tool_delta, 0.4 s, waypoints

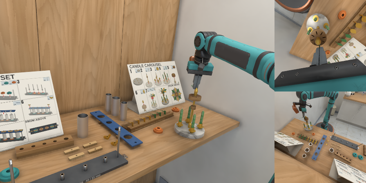R 310 282 986, 1 98 18, -100 0 3, 1. Camera 517, 3 32 95, 100 -8 0

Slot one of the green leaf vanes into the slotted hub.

R502500510500500500499
